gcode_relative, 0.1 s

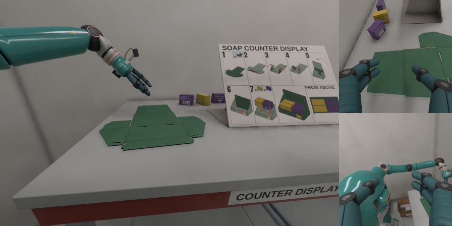R 332 -174 418, -25 97 -7, 96 23 -16, 66, tips 0 -42 146, 12 41 147, -12 41 147. L 660 163 104, 32 -63 -71, -94 -28 -18, 66, tips 0 43 146, 12 -40 147, -12 -40 147. Base. Head 7 19. Camera 196 11 160, 94 11 -32, 12 -99 0

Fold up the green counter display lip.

T1 G91 G1 X0.6 Y3.5 Z-2.1 A-0.6 B0.9 C0.0 S66.3
T2 G91 G1 X0.0 Y0.0 Z0.0 A0.0 B0.0 C0.0 S66.1
